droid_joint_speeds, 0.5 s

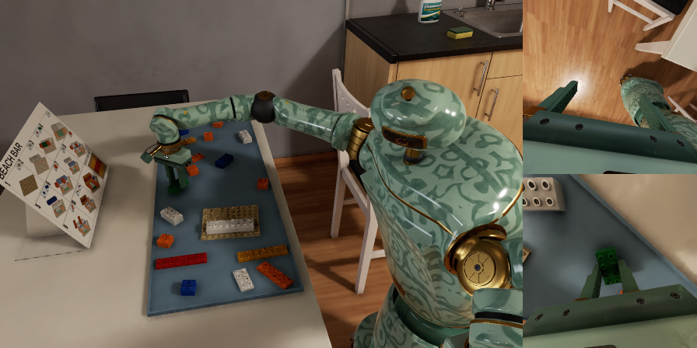R joints 124 50 -108 52 -112 106 -79, 667 -486 36, -1 0 -100, 72 -69 -1, 30. L joints 53 141 -23 126 163 -94 35, 352 432 194, 0 0 -100, 0 -100 0, 110. Torso joints 97. Base. Camera 657 638 792, -19 -81 -56, -97 26 -5

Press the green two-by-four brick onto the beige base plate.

[0.17, 0.38, 0.18, 1.32, -0.21, 0.21, 1.96, 0.81, -0.01, 0.00, 0.00, 0.00, 0.00, 0.00, 0.00, 0.00, 0.000, 0.000, 0.000, 0.000]
